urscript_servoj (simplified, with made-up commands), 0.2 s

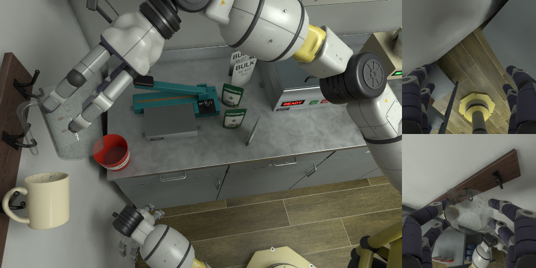R joints 123 11 -101 36 -29 62 -87, 981 9 1543, 39 80 -45, 53 -60 -61, 106, tips 29 -66 234, 29 66 235, -29 63 235, -29 -63 234. L joints 50 -19 7 55 -19 -105 95, 875 137 704, 0 0 -100, 0 -100 0, 202, tips 29 117 235, 29 -117 234, -29 -117 234, -29 117 234. Torso joints 612. Camera 602 166 2019, 19 -42 -89, -88 -48 4
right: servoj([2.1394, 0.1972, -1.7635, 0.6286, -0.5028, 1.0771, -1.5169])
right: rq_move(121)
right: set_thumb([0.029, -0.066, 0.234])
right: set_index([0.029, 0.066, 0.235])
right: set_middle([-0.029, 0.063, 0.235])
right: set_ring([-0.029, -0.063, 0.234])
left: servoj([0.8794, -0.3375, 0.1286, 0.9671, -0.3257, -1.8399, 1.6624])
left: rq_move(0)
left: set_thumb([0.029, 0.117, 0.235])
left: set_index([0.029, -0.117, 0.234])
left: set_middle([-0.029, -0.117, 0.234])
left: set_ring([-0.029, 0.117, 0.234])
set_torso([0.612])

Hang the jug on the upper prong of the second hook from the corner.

right: servoj([2.1130, 0.1810, -1.7528, 0.6097, -0.5033, 1.0539, -1.5392])
right: rq_move(139)
right: set_thumb([0.029, -0.053, 0.233])
right: set_index([0.029, 0.045, 0.233])
right: set_middle([-0.029, 0.043, 0.233])
right: set_ring([-0.029, -0.044, 0.232])
